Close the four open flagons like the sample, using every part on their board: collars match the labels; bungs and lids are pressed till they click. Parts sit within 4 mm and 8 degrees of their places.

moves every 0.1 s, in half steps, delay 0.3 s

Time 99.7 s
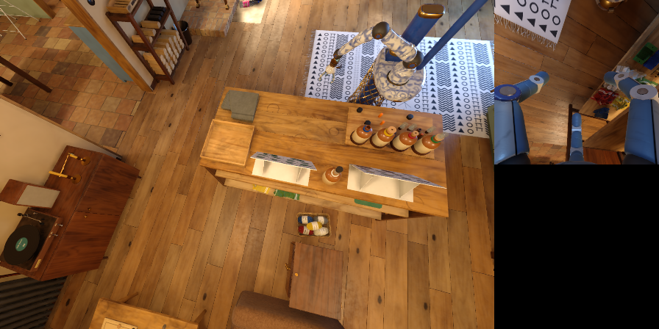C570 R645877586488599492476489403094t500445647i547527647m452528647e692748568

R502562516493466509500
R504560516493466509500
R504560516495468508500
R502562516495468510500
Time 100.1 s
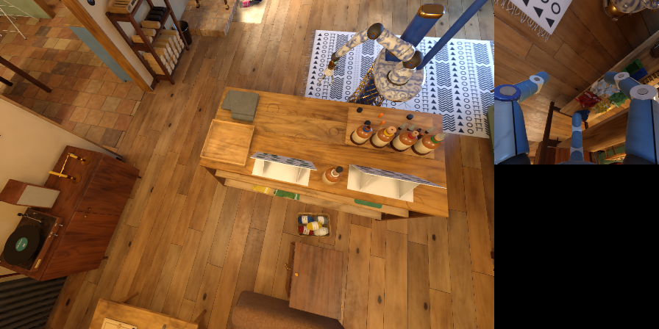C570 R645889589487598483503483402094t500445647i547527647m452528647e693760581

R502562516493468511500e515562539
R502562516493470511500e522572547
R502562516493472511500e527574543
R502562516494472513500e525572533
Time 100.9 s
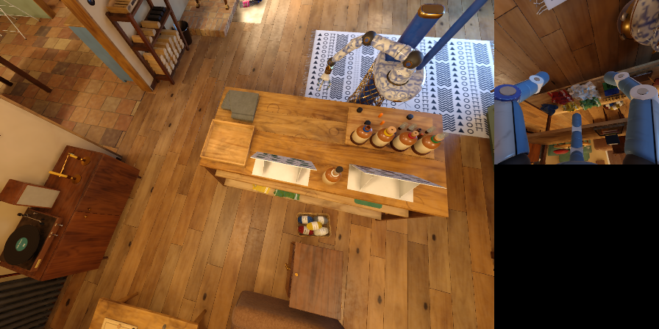C570 R646914594485593467548478415094t500445647i547527647m452528647e702791599

R500518506498488507500e508522503
hold
hold
hold
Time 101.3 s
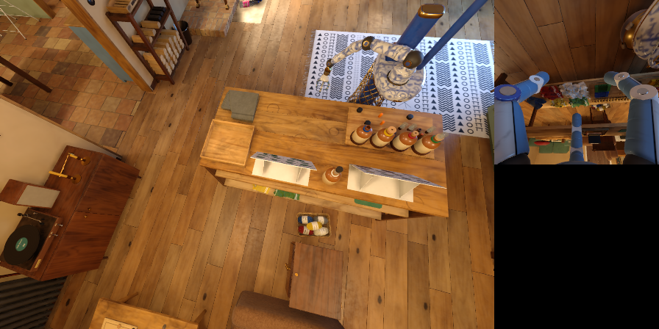C570 R646920595485591462562479424094t500445647i547527647m452528647e708803602

B499501501
B497502504
B493504509
B488507514
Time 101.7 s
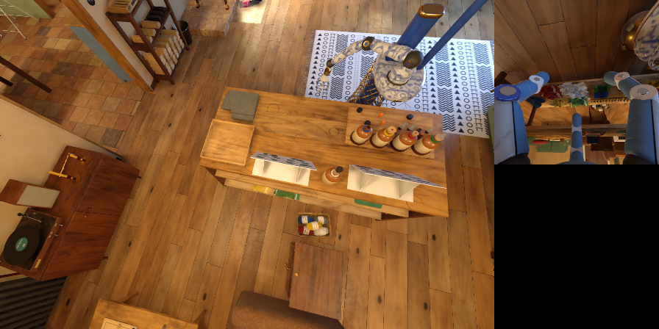C570 R646920595484591463562480424094t500445647i547527647m452528647e708803603

B484510518
B480512523
B476514527
B472516531
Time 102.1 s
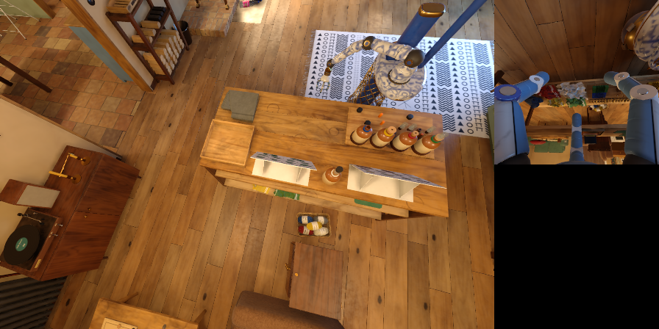C570 R649920594486591462565480427094t500445647i547527647m452528647e710803604

B468518536
B465520540
B462522543
B459524546
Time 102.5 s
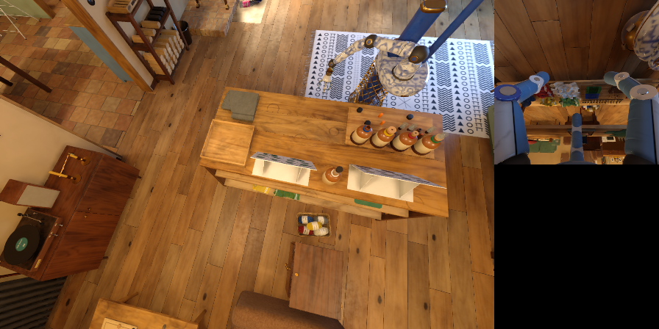C570 R654920593489592461571480433094t500445647i547527647m452528647e715803609

B456525550
B454526553
B451526555
B448528557
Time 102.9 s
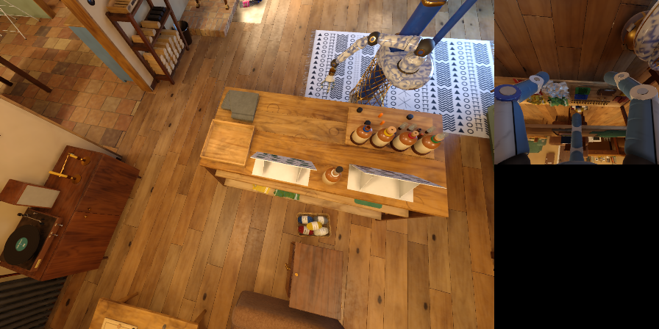C570 R663920592495591460580480443094t500445647i547527647m452528647e721803616

B449530558
B448529558
B447528559
B444531558
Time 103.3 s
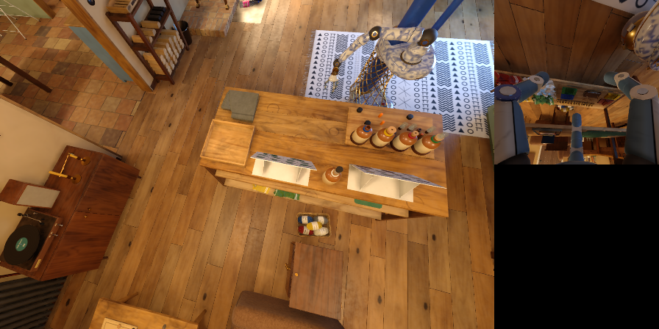C570 R674921593501592460588480457094t500445647i547527647m452528647e727800627

B446530560
B447528560
B448528559
B449528558
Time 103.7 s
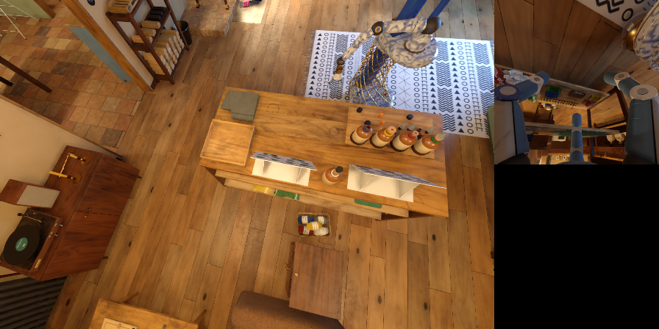C570 R685921596509591460594480473094t500445647i547527647m452528647e731802637

B451528557
B452527555
B454525552
B456524549
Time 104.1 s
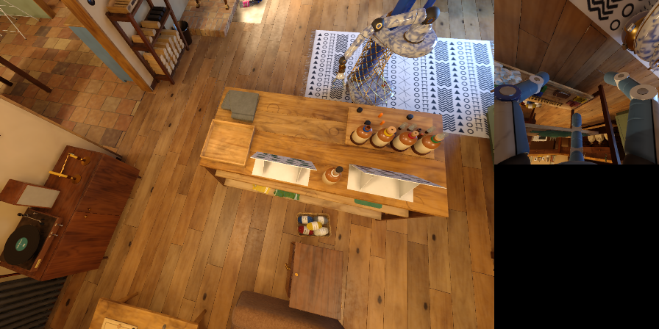C570 R696920601515591462597480490094t500445647i547527647m452528647e734802648

B459523546
B462522543
B465520540
B468518536
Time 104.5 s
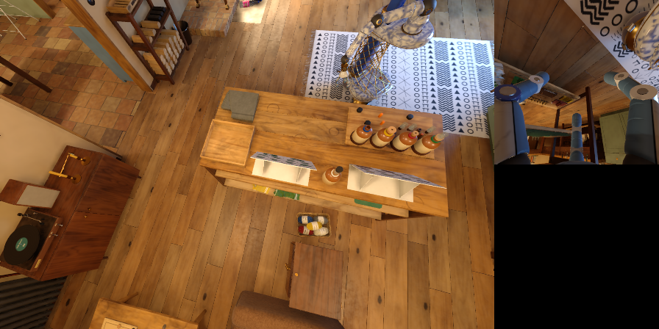C570 R703920606520591465598480504094t500445647i547527647m452528647e735802659

B472516532
B476515528
B480512523
B484510518
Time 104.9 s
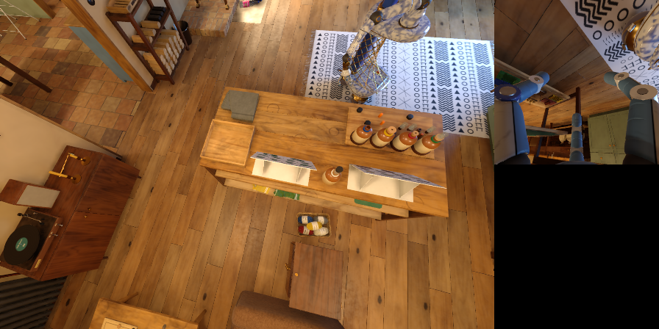C570 R709920611524591467597480515094t500445647i547527647m452528647e734802666

B488507514
B492505509
hold
hold
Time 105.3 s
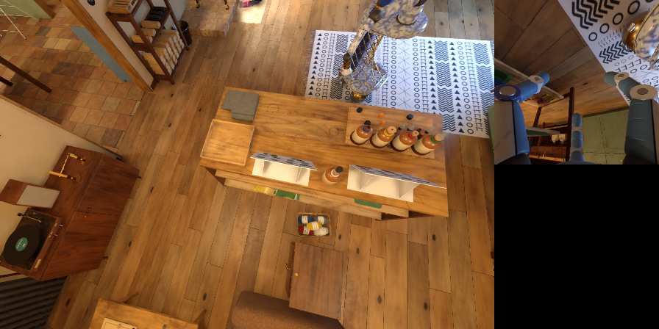C570 R712920613526591469596480520094t500445647i547527647m452528647e734802670

hold
hold
hold
R500504500
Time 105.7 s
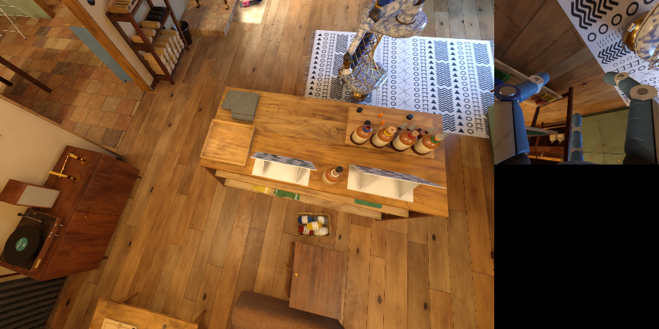C570 R712920614526591469596480521094t500445647i547527647m452528647e733802671

R500510500e498502501
R500518500e499510503
R500524500e498518501
R500530500e500522500
R500538500e500530500
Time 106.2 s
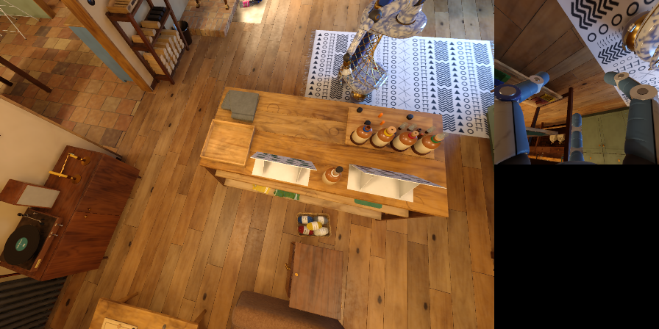C570 R712922614526591469596480521094t500445647i547527647m452528647e733804671

R499542498e500536500
R499548498e500542500
R500552500e500544500
R500550500e500540500
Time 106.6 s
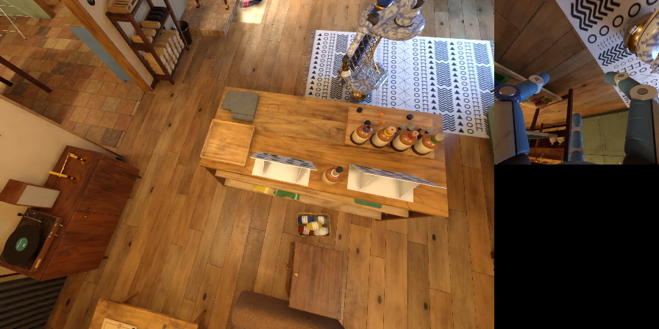C570 R712930614526591469596480521094t500445647i547527647m452528647e734811671

R500546500e498538501
R500546500e498538501
R500546500e498538501
R500544500e498536501
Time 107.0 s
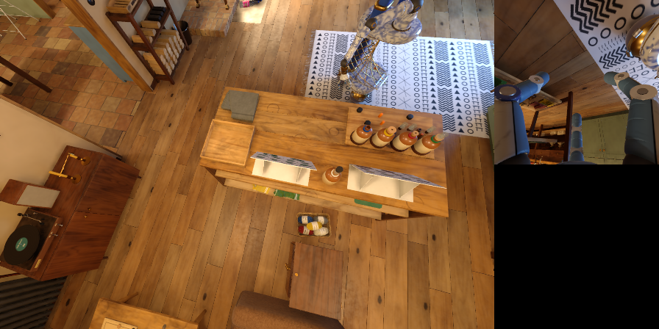C570 R712941614526591469596480521094t500445647i547527647m452528647e734822671

R500544500e499538503
R498542501e498536501
R500544500e498538501
R500544500e498536501
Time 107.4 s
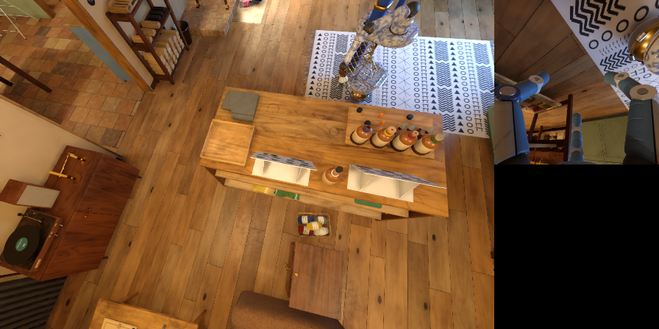C570 R712950614526591469596480521094t500445647i547527647m452528647e734831671

R500546500e498538501
R500544500e498536501
R500544500e498536501
R500546500e498538501
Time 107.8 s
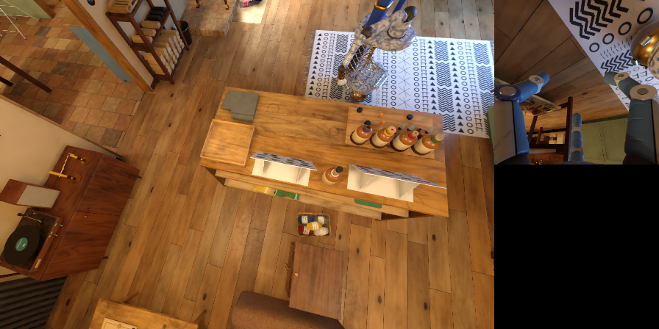C570 R712959614526591469596480521094t500445647i547527647m452528647e734840671

R500550500e500542500
R500542500e498536501
R499540498e498532501
R499544498e498538501
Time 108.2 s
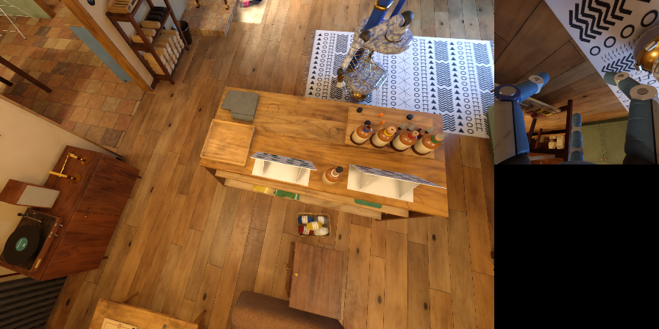C570 R712968614526591469596480521094t500445647i547527647m452528647e734849671

R500546500e498538501
R498546501e498538501
R500548500e500542500
R500540500e498532501
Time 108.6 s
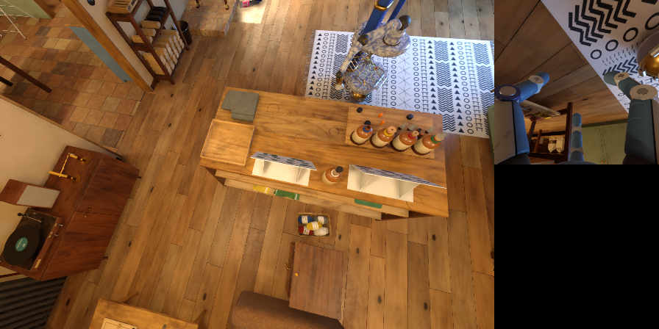C570 R712976614526591469596480521094t500445647i547527647m452528647e734858671

R500540500e498532501
R500542500e498534501
R500544500e498538501
R500544500e498538501
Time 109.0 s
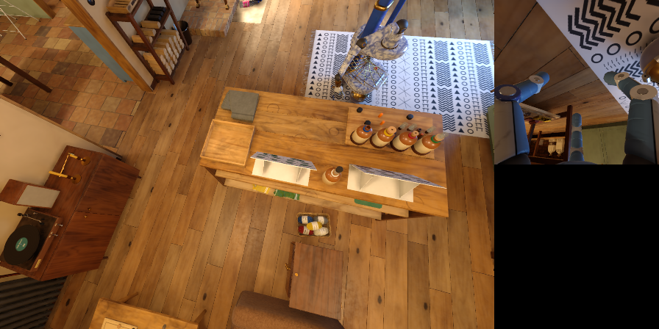C570 R712985614526591469596480521094t500445647i547527647m452528647e734866671

R500542500e498536501
R500538500e498532501
R500536500e498528501
R500540500e498532501
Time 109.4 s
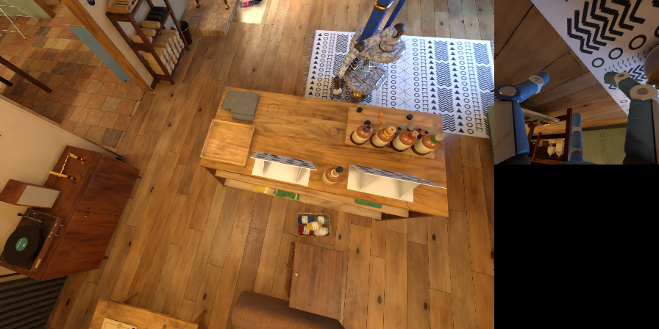C570 R712993614526591469596480521094t500445647i547527647m452528647e734875671

R500542500e498536501
R500540500e498534501
R500538500e498530501
R500540500e498532501
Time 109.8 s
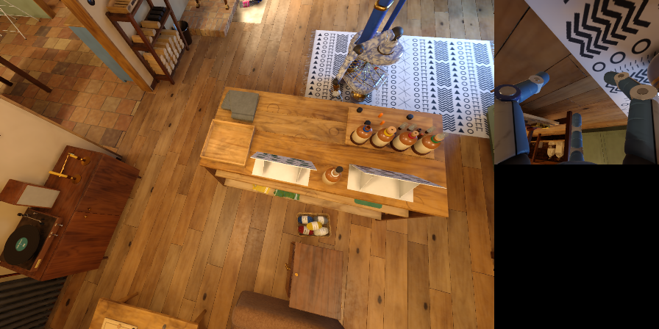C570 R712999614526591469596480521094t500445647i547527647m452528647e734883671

R500540500e498534501
R499540498e498532501
R497538499e498530501
R500536500e496528501
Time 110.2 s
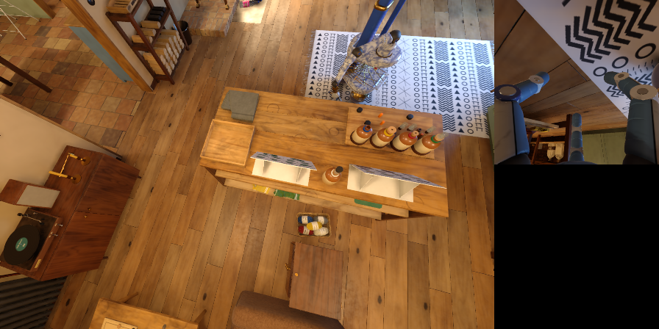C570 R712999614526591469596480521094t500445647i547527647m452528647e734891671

R500530500e497522503
R500522500e496516501
R498516501
R500510500
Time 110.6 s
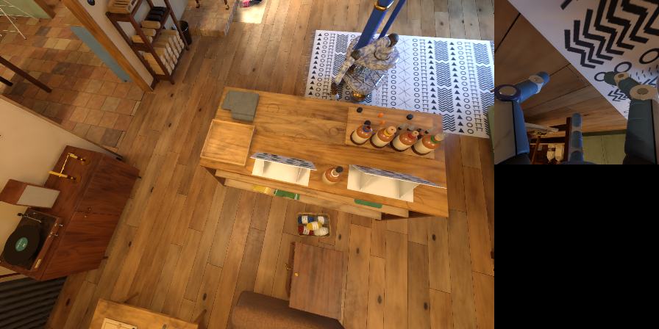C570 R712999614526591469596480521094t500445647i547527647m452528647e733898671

hold
hold
hold
R494500496496510501500
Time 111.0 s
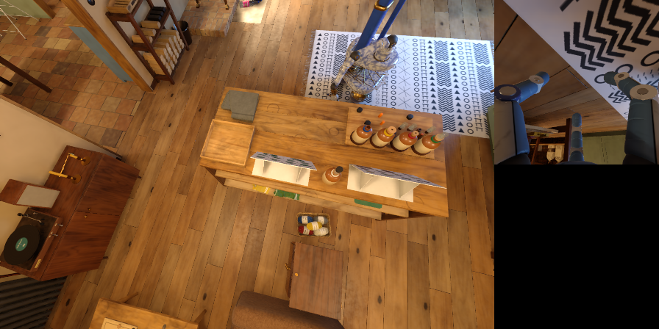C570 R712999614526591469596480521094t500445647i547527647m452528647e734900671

R488498492493520503500e492492529
R482496486489526504500e491496538
R477494479489528504500e494500534
R472490472487528505500
R469488469486530503500
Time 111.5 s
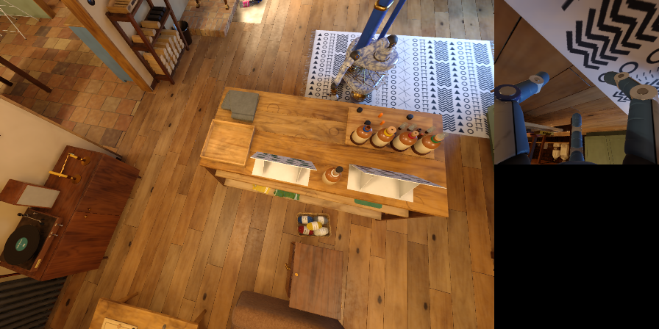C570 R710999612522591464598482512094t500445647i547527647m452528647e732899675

R469488469484530504500
R468488467484532502500
R466488466482532503500
R466488466479532501500
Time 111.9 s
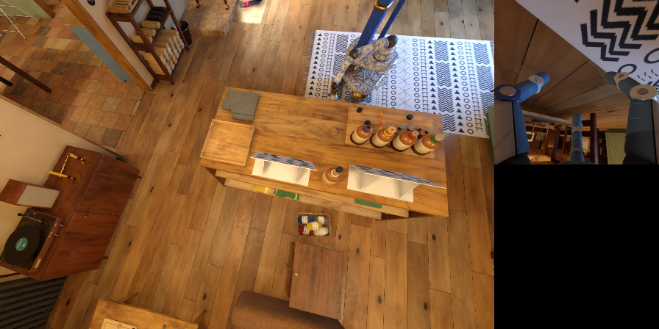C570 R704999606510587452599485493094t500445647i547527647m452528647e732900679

R466490468479530501500
R465490468478530500500
R466490468478530500500
R468488467478530498500
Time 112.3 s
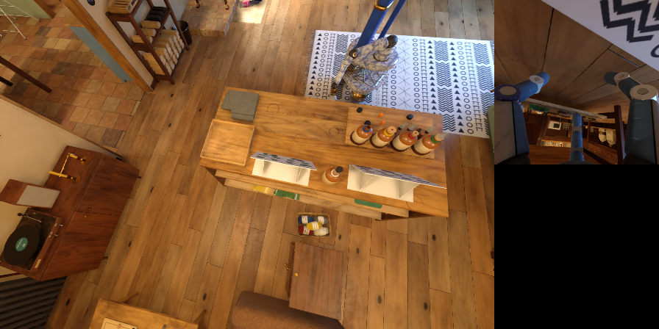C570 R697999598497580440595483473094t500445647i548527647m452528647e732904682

R466488466476528498500
R466490466476528498500
R466490468476526498500
R467490470476524498500
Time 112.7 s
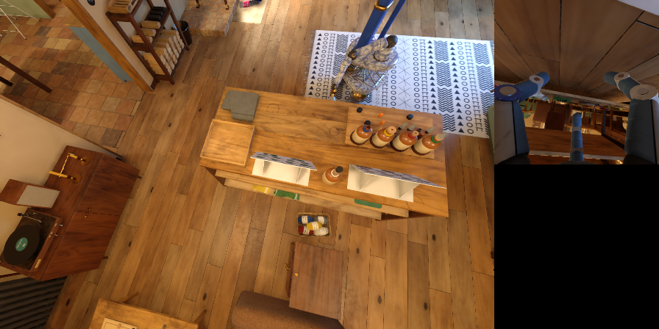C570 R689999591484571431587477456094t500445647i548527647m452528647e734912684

R470492473476524498500
R476494475475522497500
R481492484480518497500
R488496492489510498500e507514502
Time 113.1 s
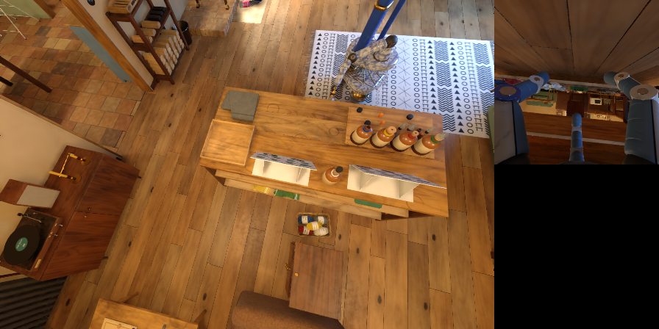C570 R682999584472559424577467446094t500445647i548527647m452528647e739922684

R497500497496504500500e498498501
hold
hold
hold
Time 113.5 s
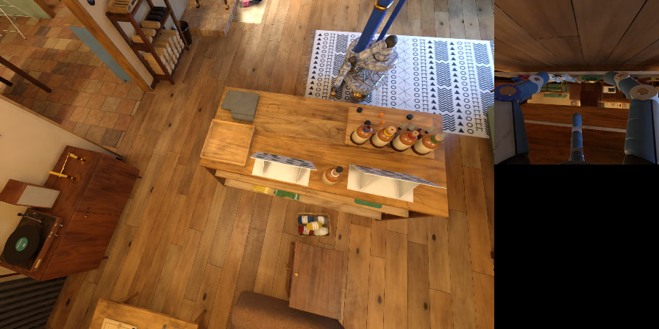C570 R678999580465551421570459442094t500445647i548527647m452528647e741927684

hold
hold
R502502499
R504502499
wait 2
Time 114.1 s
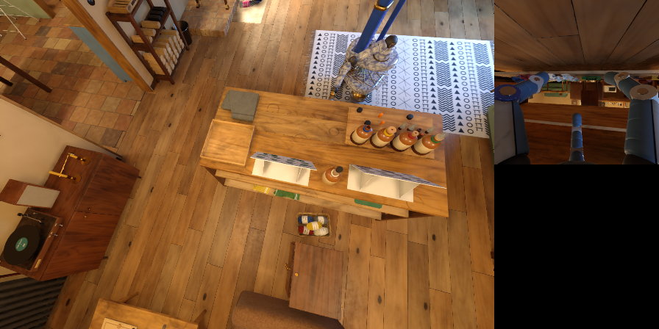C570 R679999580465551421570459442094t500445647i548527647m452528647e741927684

hold
R499502498
R505500492499498498500
R518496478500496496500
R532492465500496494500
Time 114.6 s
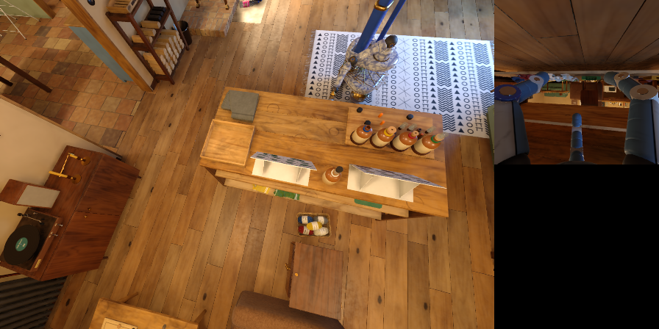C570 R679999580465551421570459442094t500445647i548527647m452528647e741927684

R545488449501494491500
R560484437502490489500
R575482431504488488500
R590482426503488486500
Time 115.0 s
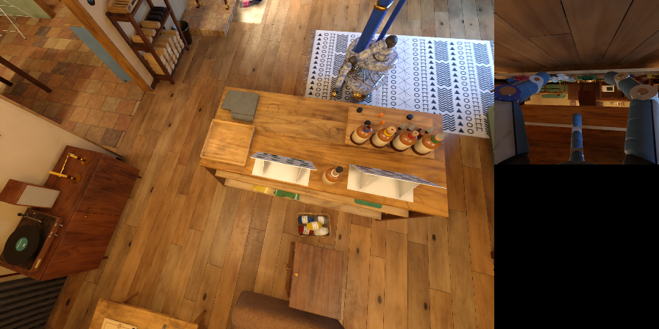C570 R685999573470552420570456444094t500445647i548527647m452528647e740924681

R606482424504488483500
R619482425507486480500
R628484432511488479500e498424426
R634486443514490480500e505418421
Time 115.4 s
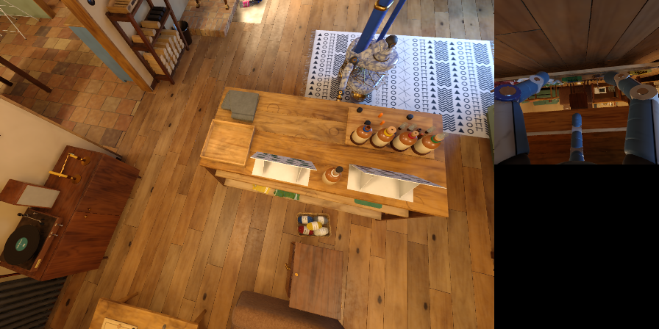C570 R704998558482557420570450449094t500445647i548527647m452528647e738916671

R639486454514492480500e514412418
R640488469516494479500e524408412
R635486483518498480500e535400412
R625484496519504482500
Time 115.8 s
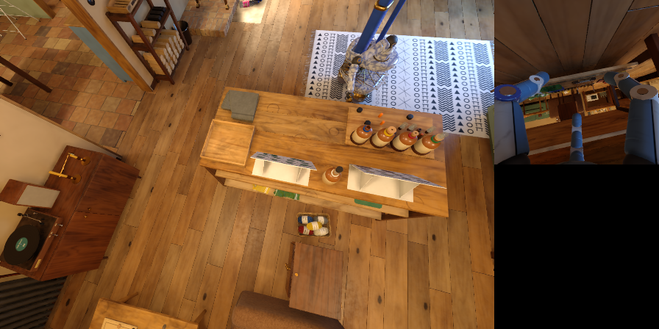C570 R736994545497566425565444449094t500445647i548527647m452528647e739901656

R614478506519508482500
R609470517518510485500e581382414
R618454524521500492500e615356408
R640436526526472507500e642350419
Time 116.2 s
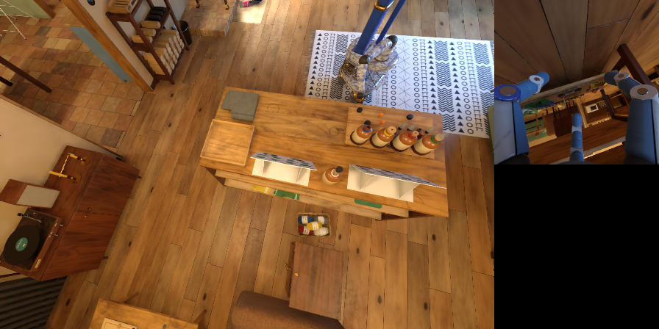C570 R761990546504574433555443439094t500445647i548527647m452528647e747883640

R663424528533440526500e656358443
R679410522530426536500
R695396512518428532500
R707388510507438523500
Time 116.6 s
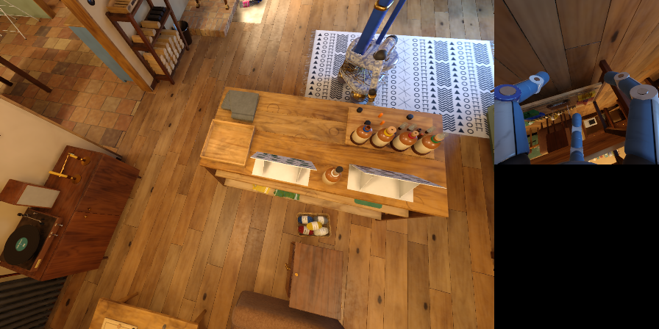C570 R787978551510584447570456444094t500445647i547528647m452528647e774854623

R712386518500446517500
R710386536499448513500
R700390555498450511500e614420575
R688394574495454508500
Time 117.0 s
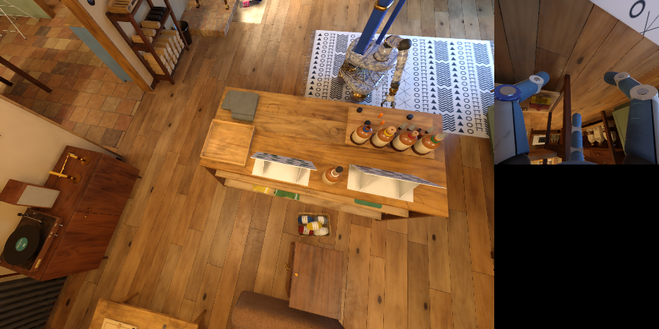C570 R828954554515590458595475480094t500445647i547528647m452528647e807832625

R678400591494456507500
R656406602495458504500e554444597
R638414606496462501500e536452595
R616422608497470499500e519458591
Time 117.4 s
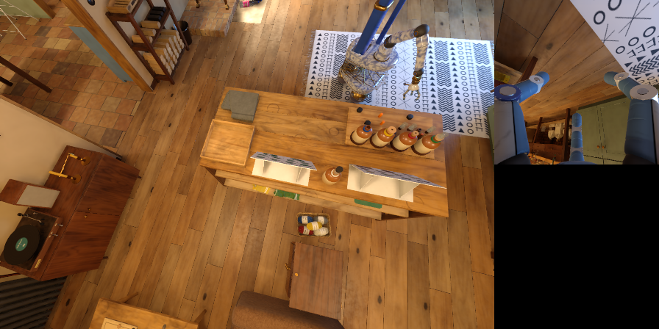C570 R868931568522589460597482513094t500445647i547527647m452528647e828817643

R593432604499478496500e506464585
R571440597500486494500
R554450587501492491500
R539458575501496491500
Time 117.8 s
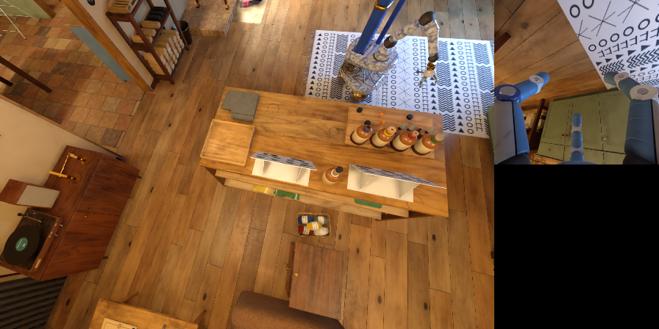C570 R892914590530588463592483534094t500445647i547528647m452528647e834808662

R529466566502498493500
R522474554502498493500
R516480541502498493500
R511486530502498495500
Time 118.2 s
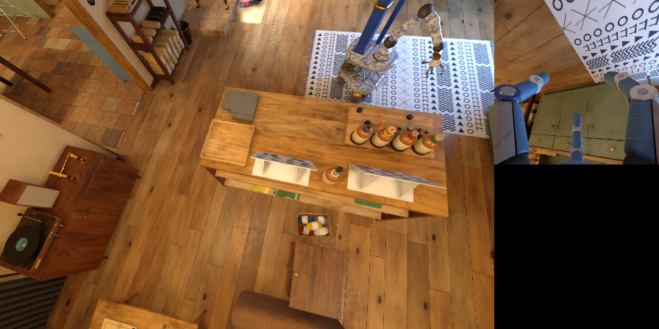C570 R902904606536586464590477537094t500445647i547527647m452528647e830803674

R506494517
R503500507502500499500
hold
hold
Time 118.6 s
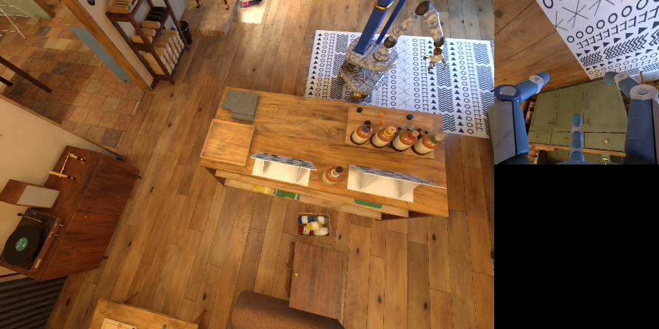C570 R904900613540585465589474538094t500445647i547528647m452528647e828802679

hold
hold
B499498498
B498495494
B497492491
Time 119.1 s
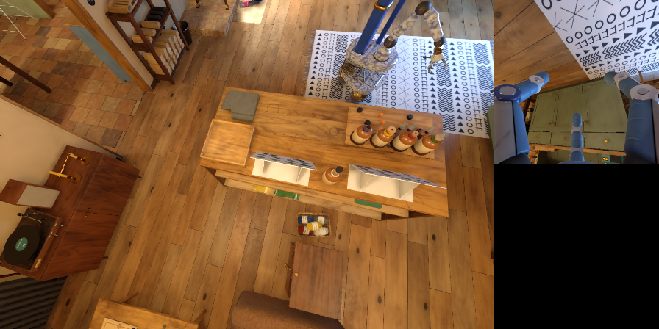C570 R904900613540585465589473537094t500445647i547528647m452528647e828802679

B496489488
B495486485
B494483481
B493480478
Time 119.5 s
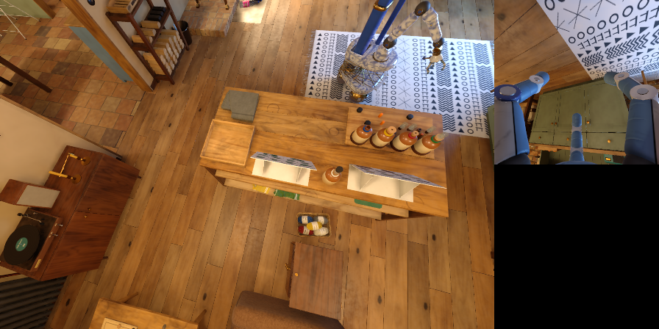C570 R899900609539585464590474535094t500445647i547528647m452528647e824802677

B491477475
B490475472
B489472469
B489470467
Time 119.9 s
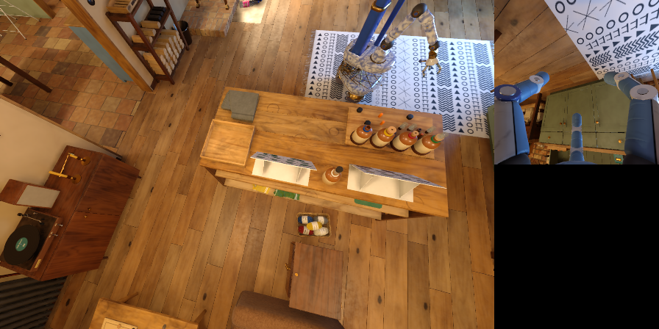C570 R885901599537585462592474529094t500445647i547528647m452528647e815802671

B488467464
B486465461
B485462458
B484460455
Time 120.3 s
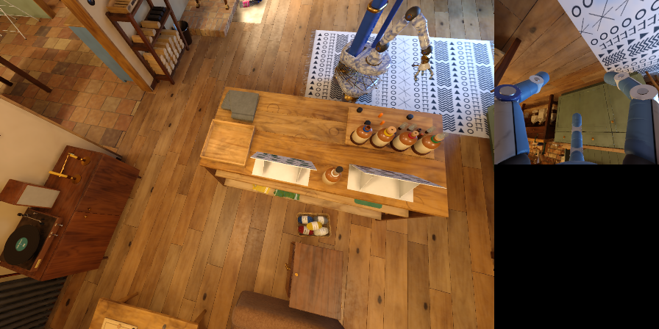C570 R863901585533585458594474520094t500445647i547528647m452528647e800802664

B484458453
B483456452
B482454449
B481453447
